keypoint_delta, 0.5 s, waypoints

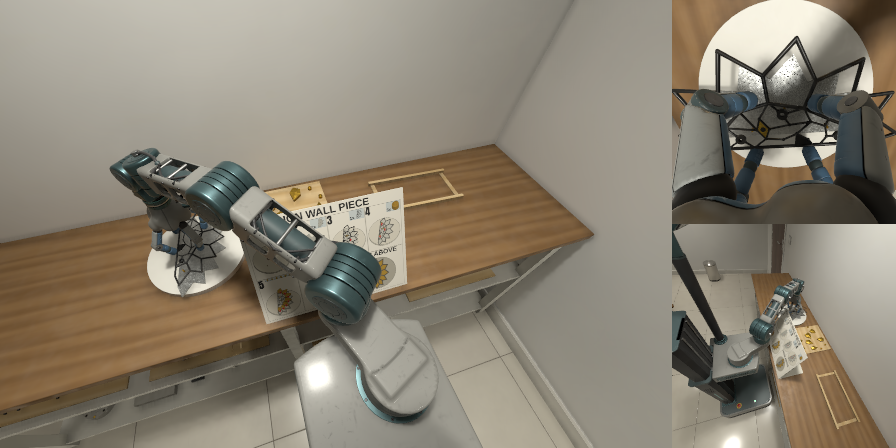R -449 657 459, 0 100 0, -55 0 -84, 91, tips 0 -58 157, 53 0 157, 0 52 157, -57 0 157. Base. Camera 741, 0 79 62, 100 0 0

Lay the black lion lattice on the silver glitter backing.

R485514493493500488509501515t500508500i496496500m498498500r509497499 B500500500
